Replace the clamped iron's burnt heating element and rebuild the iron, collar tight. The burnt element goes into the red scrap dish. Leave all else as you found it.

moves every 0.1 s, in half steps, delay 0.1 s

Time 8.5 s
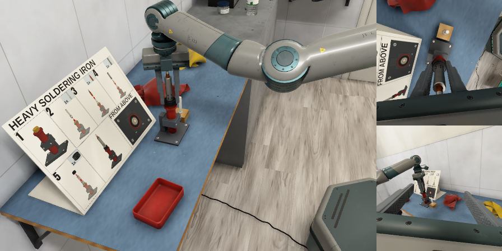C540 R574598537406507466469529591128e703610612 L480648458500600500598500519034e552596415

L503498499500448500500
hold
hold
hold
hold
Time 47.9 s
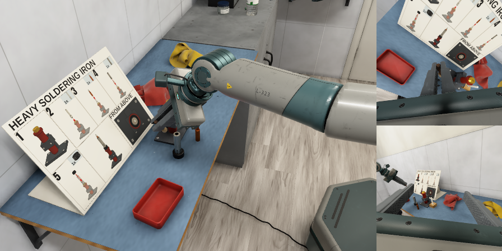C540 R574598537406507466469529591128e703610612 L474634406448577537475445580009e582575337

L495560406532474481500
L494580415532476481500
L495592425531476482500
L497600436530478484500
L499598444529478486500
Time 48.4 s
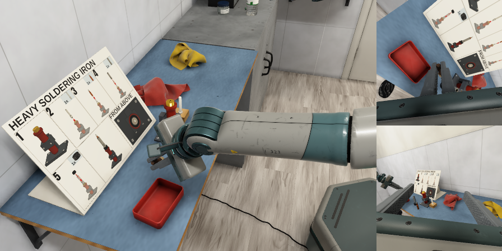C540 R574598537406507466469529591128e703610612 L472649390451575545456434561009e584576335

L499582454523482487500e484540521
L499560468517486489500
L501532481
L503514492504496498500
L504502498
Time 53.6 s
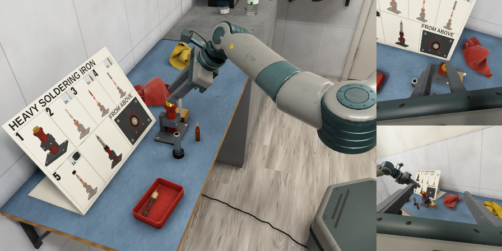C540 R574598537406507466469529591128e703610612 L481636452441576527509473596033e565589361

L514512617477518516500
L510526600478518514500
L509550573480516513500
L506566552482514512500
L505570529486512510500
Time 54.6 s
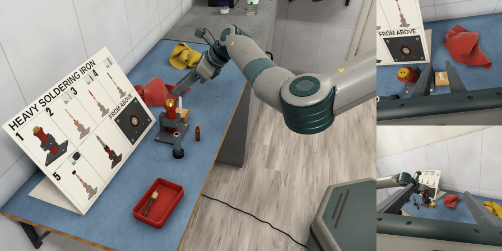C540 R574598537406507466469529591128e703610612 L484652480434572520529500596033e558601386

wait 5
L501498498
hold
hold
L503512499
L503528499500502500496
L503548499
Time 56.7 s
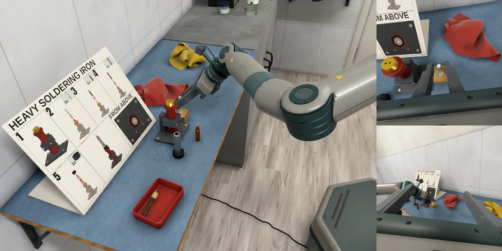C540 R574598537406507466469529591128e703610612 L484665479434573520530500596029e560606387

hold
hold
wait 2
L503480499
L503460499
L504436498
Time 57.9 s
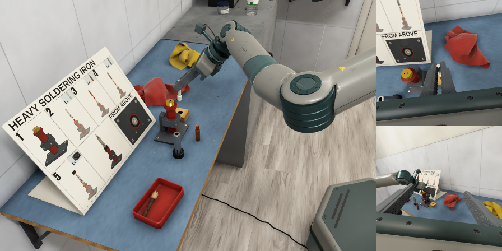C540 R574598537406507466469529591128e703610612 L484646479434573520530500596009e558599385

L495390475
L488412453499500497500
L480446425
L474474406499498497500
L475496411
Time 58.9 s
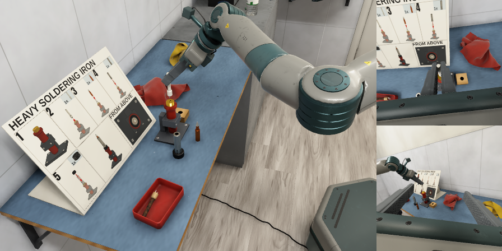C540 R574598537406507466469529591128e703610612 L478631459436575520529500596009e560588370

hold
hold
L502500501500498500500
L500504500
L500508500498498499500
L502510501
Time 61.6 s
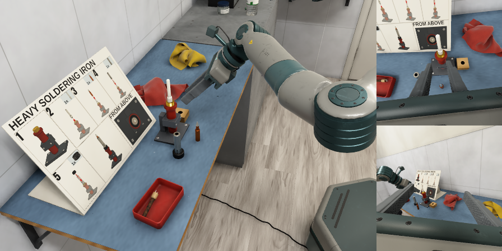C540 R575598537406507466469529591128e703610612 L494642452435574516524500597036e566591361

L519570489500496500500
L509548494499498502503
hold
hold
hold
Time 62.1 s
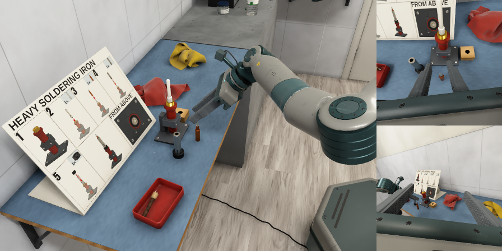C540 R574598537406507466469529591128e703610612 L497656449434574514521500598039e568596360

L504498501
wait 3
L502510501500500500497
L502526501
L502546501e499514509
L503560499
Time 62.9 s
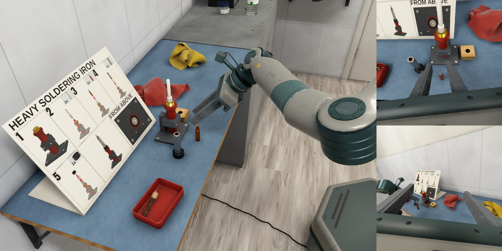C540 R574598537406507466469529591128e703610612 L497658450434574514521500598036e568597360

L501566498
L503566499501500498497
L503556499
L503544499
L503524499
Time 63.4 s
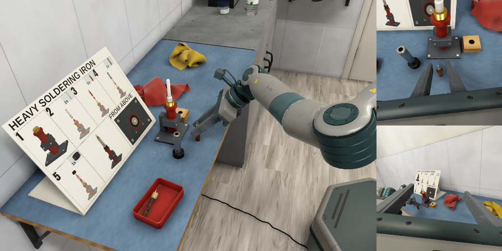C540 R574598537406507466469529591128e703610612 L497673450435574514521500598033e569602362

L503510499
hold
hold
L503498499500500500478
hold
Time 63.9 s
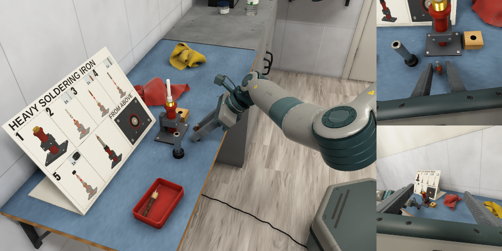C540 R574598537406507466469529591128e703610612 L497675449434574514521499598033e569603362

hold
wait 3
L502478501
L502452501
L502416501
L503390499
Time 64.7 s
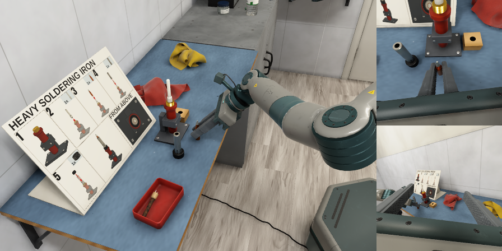C540 R574598537406507466469529591128e703610612 L497673450435574514521499598015e569602362

L502370501500502500500
L503364499
L503360502
L503360499
L503358502
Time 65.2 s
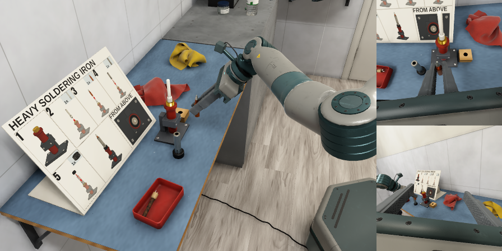C540 R574598537406507466469529591128e703610612 L497647449435574515521499598015e568591359

L498362503499502502500
L484378509
L463402516
L434436531
L412464542500502500500
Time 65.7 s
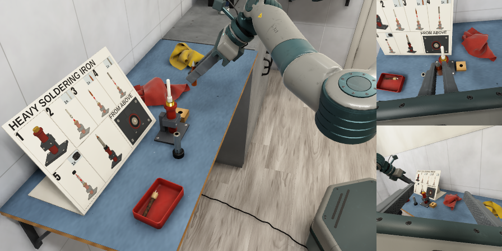C540 R574598537406507466469529591128e703610612 L495621451434574515522500597015e565583360

L410490541
L425504534
L452518521
L475524512
L492522504
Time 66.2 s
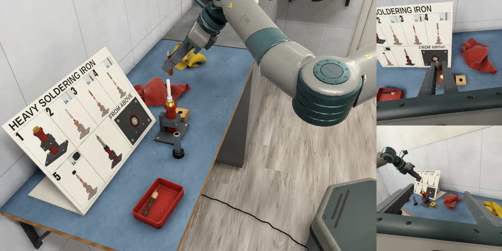C540 R574598537406507466469529591128e703610612 L478619458435575516523500597015e558584373

L499512502
hold
hold
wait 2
L503502499
L503508499
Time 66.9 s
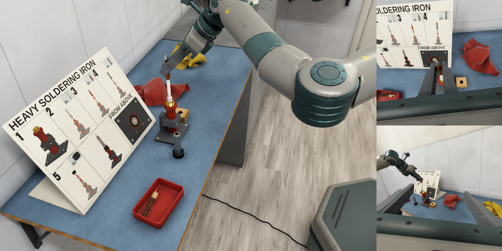C540 R574598537406507466469529591128e703610612 L477621459435574516523500597015e558585373

L503512499
L503516499
L503522499
L503532499
L503538499
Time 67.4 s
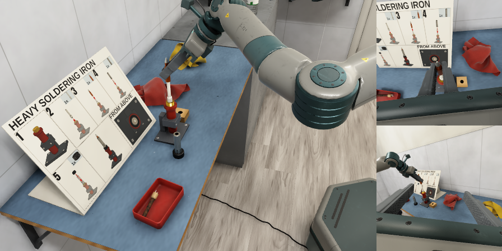C540 R574598537406507466469529591128e703610612 L477624459435574516523500597015e559586373

L503538499
L503532499
L503524499
L503512499
hold
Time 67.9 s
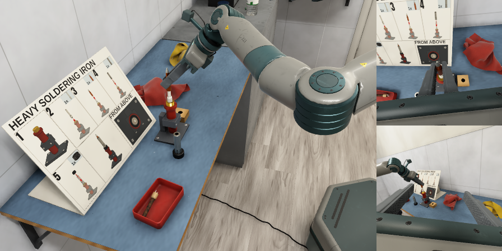C540 R574598537406507466469529591128e703610612 L477633459435574516523500597015e560590372

hold
L503500499498500499523
hold
hold
hold
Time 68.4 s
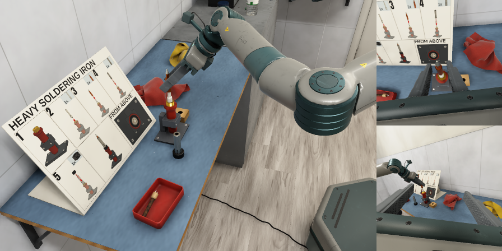C540 R574598537406507466469529591128e703610612 L477633459435574515523500597038e560590373

L514496497
L530494494
L549496484
L565498474
L559510455502498501503
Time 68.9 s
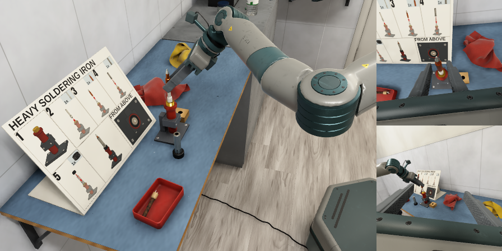C540 R574598537406507466469529591128e703610612 L480633458435574515523501597038e560589370

L534524434501492503500
L503542416501486503504
L480554403501482503500
L473564407501484503500
L474566420501486503500
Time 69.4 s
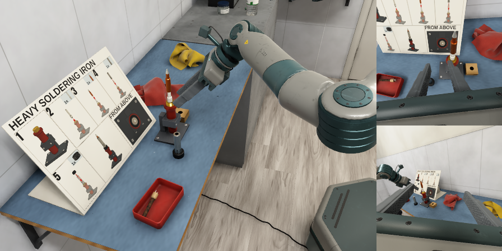C540 R574598537406507466469529591128e703610612 L486639444433573511517500599043e567589359

L483564443501490503500
L492558468
L497542486
L501524496
hold
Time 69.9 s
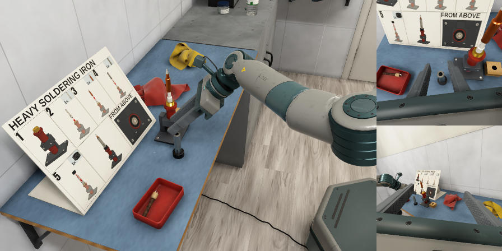C540 R574598537406507466469529591128e703610612 L482653432431572507510500599043e570591354

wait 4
L503496502
hold
hold
hold
L503514502
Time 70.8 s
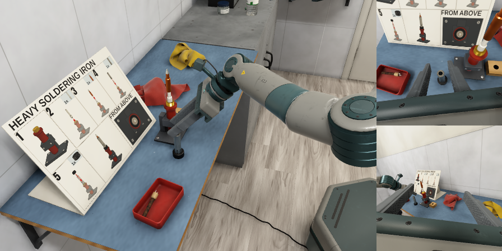C540 R574598537406507466469529591128e703610612 L482654432431572507510500600043e570592355

L503532502500500500497
L504554501e496518514
L503564499
L503562499500498500500
L503552499
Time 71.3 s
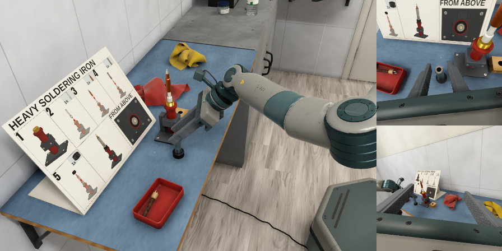C540 R574598537406507466469529591128e703610612 L482664432431572507510500600040e570595356

L504532501
hold
hold
hold
L502496501500500500474
hold
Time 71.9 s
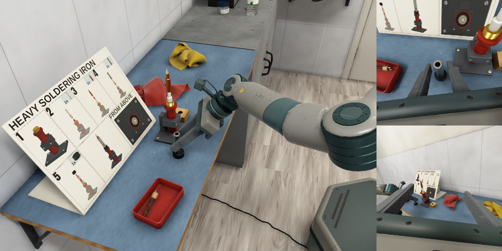C540 R574598537406507466469529591128e703610612 L482669432431572506509500600040e570597357

hold
hold
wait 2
L502476501500502500500
L502450501
L503414499
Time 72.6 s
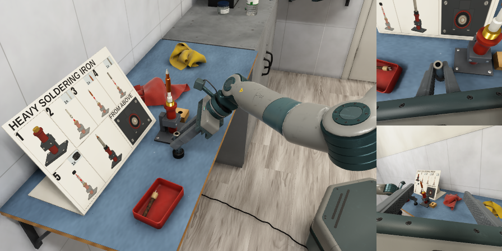C540 R574598537406507466469529591128e703610612 L482668433432573506509500600020e570597357

L504388501500504500500
L504368501
L503360499500504500500
L503358499500504500500
L503358502500504500500
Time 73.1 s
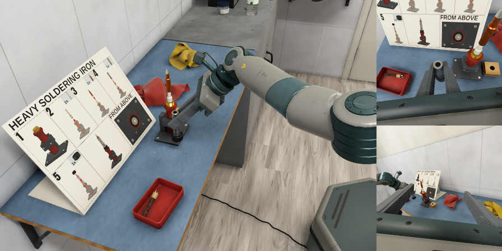C540 R574598537406507466469529591128e703610612 L482646433432572508512500599020e570588353

L503358502500504500500
L503356502500504500500
L502358504500504500500
L501362513500504500500
L497382534500506500500
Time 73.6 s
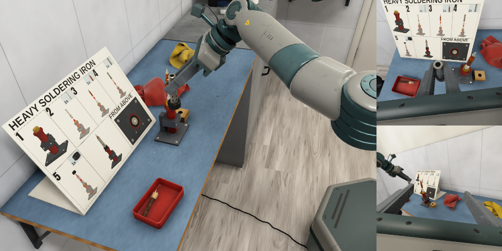C540 R574598537406507466469529591128e703610612 L482616433432573510515500599020e569579352

L491408561499508502500
L485444591499510502500
L481472612499510502500
L481492608500508500500e454506592
L485506588502506501500e467508572
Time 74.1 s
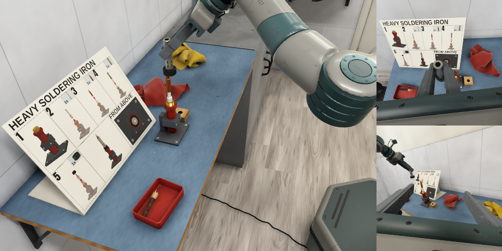C540 R574598537406507466469529591128e703610612 L479599449433573514521500598020e559577369

L493518558
L499524531501504503500
L502520511
hold
hold
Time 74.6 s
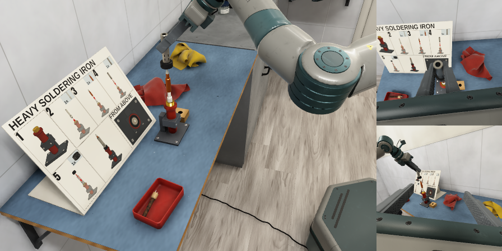C540 R574598537406507466469529591128e703610612 L477603458433572516524500597020e557579374

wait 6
L503496499
hold
hold
L503514499
L503532499
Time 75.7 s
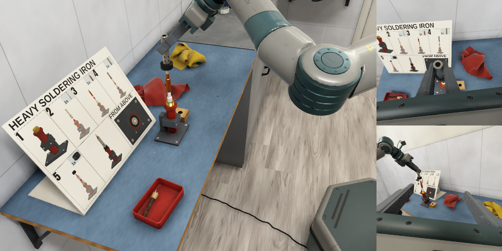C540 R574598537406507466469529591128e703610612 L477604458433572516524500597020e557579373

L503550499
L502556501
L503564499501500498500
L504568501
L503576499
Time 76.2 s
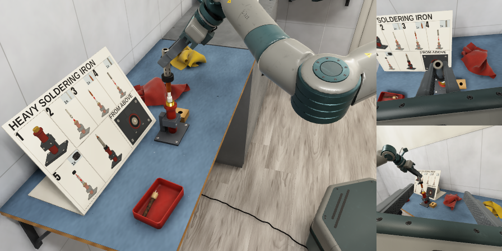C540 R574598537406507466469529591128e703610612 L477615458433573516524500597020e558583372

L503580499
L503572499
L504556501
L504540501
L504528501
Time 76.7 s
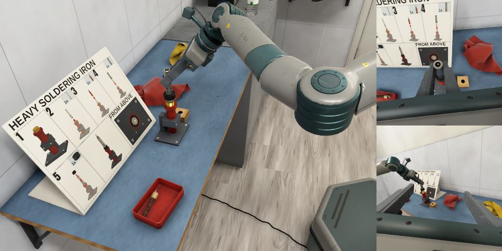C540 R574598537406507466469529591128e703610612 L477630458434573517524500597020e560589371

L504524501
L504522501
L503514499
L503506499
hold
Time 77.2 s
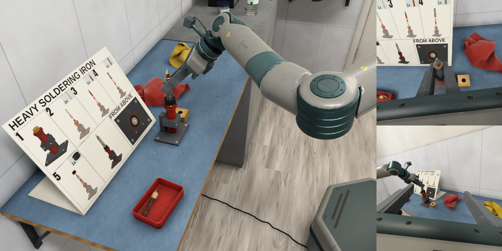C540 R574598537406507466469529591128e703610612 L477636459434573517524499597020e560591371

hold
hold
hold
L503498499500500500524
hold
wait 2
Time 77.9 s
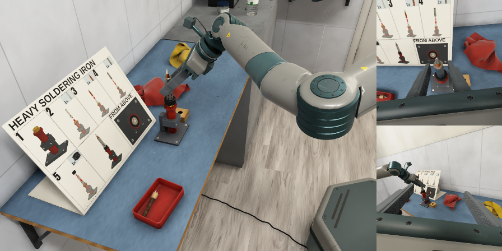C540 R574598537406507466469529591128e703610612 L477636458433573517524499597044e561591371

L503498499499498497500
L503500499500496493500
L503504499498492484500
L503510499499488476500
L506512499499484468503
L507514497497482465500
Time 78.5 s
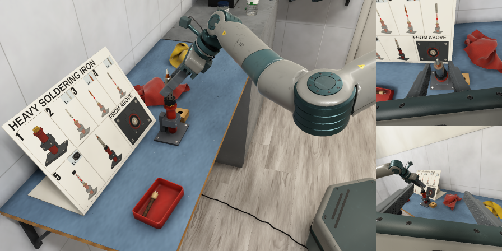C540 R574598537406507466469529591128e703610612 L477637458439578514520498598044e559591374

L508514498497482462500
L508514498498482460500
L507514500498480460500
L509512501498480460500
L509512501497480462500
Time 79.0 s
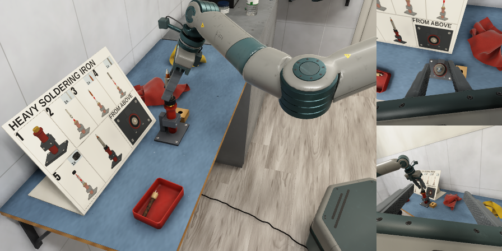C540 R574598537406507466469529591128e703610612 L477641458461592506506496600047e555589386

L510512499497482462500
L510512499498482463500
L510516499500482464500
L510518499499484468500
L510520499499488476500
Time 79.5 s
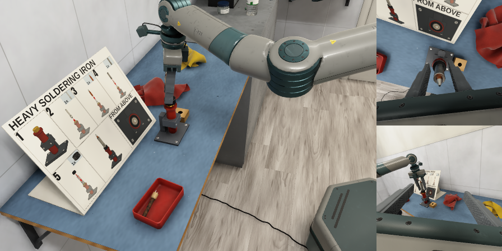C540 R574598537406507466469529591128e703610612 L479644458488599501491497600047e551587401

L507514500498468484500
L506508499500426493500
L506502499499388497500
L504500498498368499500e502506516
L503498499500360500500
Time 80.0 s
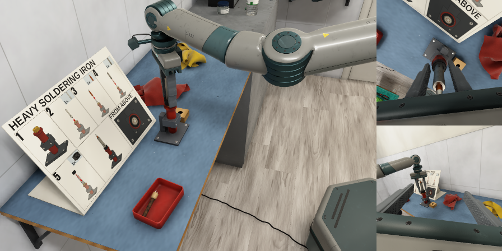C540 R574598537406507466469529591128e703610612 L480647458500600501455500589047e550587409

L502496501500358500500
L503496499500358500500
L503498499498358499500
L504498498498358499500
L503498499500358500500e500506514
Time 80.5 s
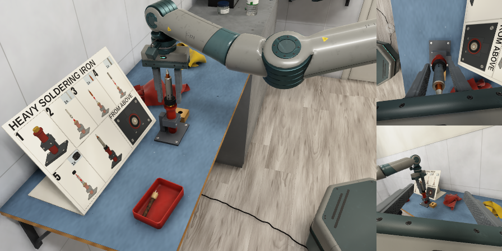C540 R574598537406507466469529591128e703610612 L480647458500600500400500497047e551589411

L503498499500382500500
L504498501500426500500
hold
hold
L503496499500498500460
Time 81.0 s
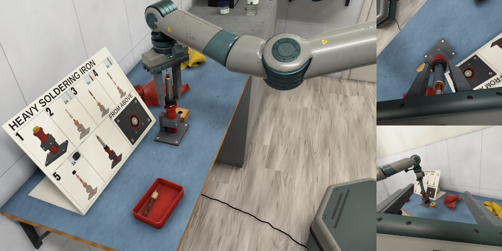C540 R574598537406507466469529591128e703610612 L480647458500600500421500439047e551590411

L503496499500500500460
L503496499500500500460
L503496499500502500490
L503496499500500500490
L503496499500500500490
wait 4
L503498499500542500500
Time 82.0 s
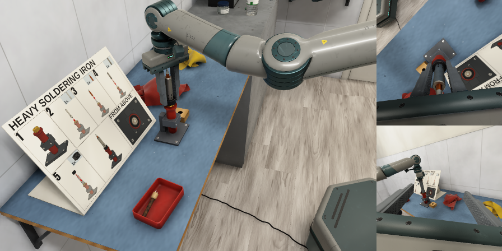C540 R574598537406507466469529591128e703610612 L480647458500600500421500438034e551590411

L503498499500586500500
L503498499500618500500
L503498499500628500500
L503498499500630500500
L503498499502630501500
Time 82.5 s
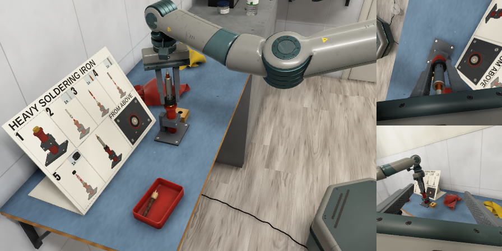C540 R574598537406507466469529591128e703610612 L480648458501600500400501490034e550589411

L503498499502630501500
L503498499502630501500e497486501
L503500499502630501500
L503500499502630501500
L503500499502630501500
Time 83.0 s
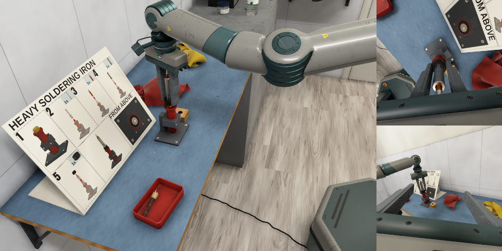C540 R574598537406507466469529591128e703610612 L480648458500600500434500576034e550587410

L503500499500630500500
L503500499500630500500
L503500499502624501500
L503500499502590501500
hold
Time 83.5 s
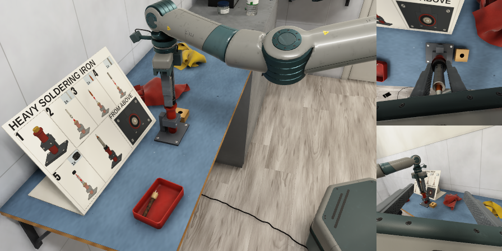C540 R574598537406507466469529591128e703610612 L480648458500600500523500597034e550585409

hold
hold
hold
hold
L503500499500500500510
hold
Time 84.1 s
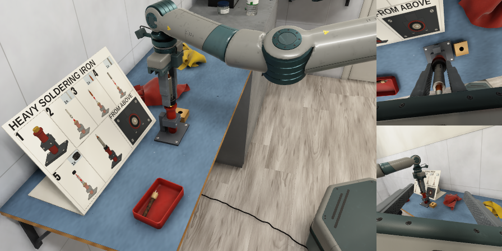C540 R574598537406507466469529591128e703610612 L480648458500600500543500590034e550585409

hold
hold
L504496501502474501500
L504496501502430501500e497500508
L503496499500390500500
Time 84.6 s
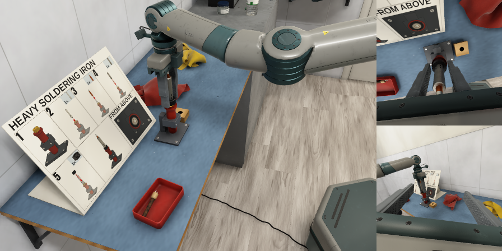C540 R574598537406507466469529591128e703610612 L480648458500600500540500592044e550585409

L503498499500368500500
L503498499500360500500
L504498501500358500500
L503498499500358500500
L503496499500358500500e500504514
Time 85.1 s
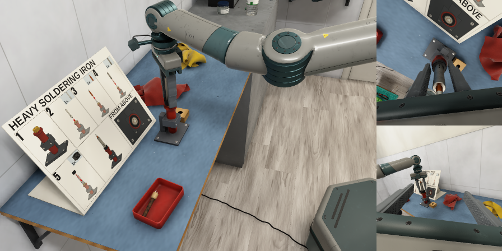C540 R574598537406507466469529591128e703610612 L480648458500600500453500588044e550587409

L503498499500358500500
L503498499500358500500
L504498501500358500500
L503498499500358500500
L503496499500358500500
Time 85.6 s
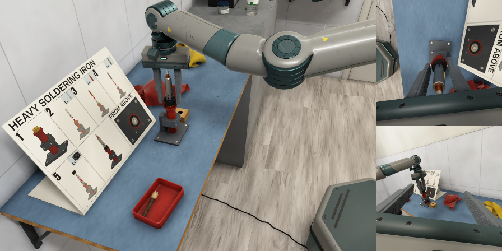C540 R574598537406507466469529591128e703610612 L480648458500600500400500494044e551590410

L503496499500358500500e499504516
L504498501501358498500
L506498499501358498500
L503498499501358498500
L503498499500358500500
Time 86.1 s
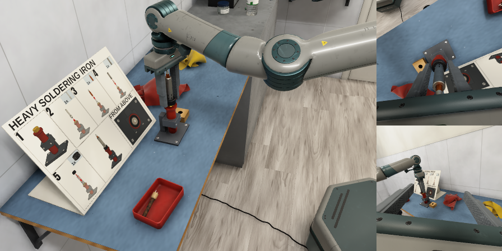C540 R574598537406507466469529591128e703610612 L480648458500600501455501411044e551592412

L503498499500358500500
L504498498498358499500
L504498501500358500500e501506517
L504496501500358500500
L503496499500358500500
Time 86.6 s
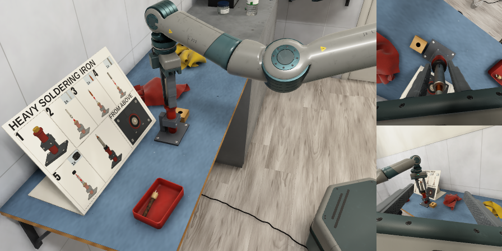C540 R574598537406507466469529591128e703610612 L480648458500600500545500411044e552594414

L503496499500358500500
L503498499500358500500
L503500499500358500500
L503498499500358500500
L503498499500358500500
